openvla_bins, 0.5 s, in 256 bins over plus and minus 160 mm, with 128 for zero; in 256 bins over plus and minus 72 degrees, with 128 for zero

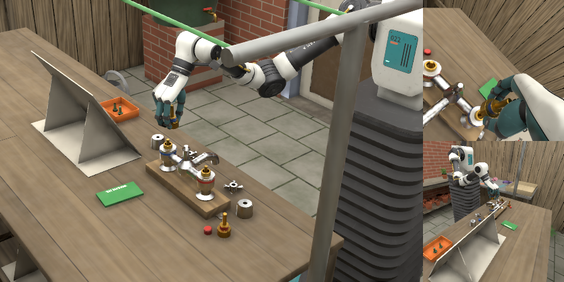R -112 -57 1574, -1 86 52, -62 40 -68, 28, tips 15 26 124, 24 69 125, 6 69 125, -10 42 56, -22 41 51. Base. Camera 949, 2 -86 -51

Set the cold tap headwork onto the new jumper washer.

119 137 136 128 123 126 34 128 128 127 128 129 128 128 128 128 128 129 127 128 128 128 128 128 128
